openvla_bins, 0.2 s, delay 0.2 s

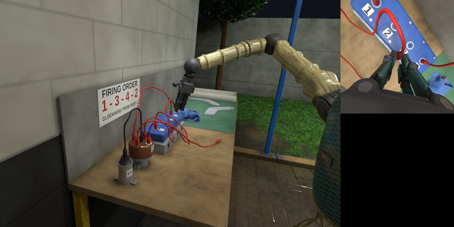R 51 -40 1179, -27 90 35, -23 -41 88, 15. Camera 520, 5 -95 -31

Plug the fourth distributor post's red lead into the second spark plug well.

110 134 117 117 129 148 0
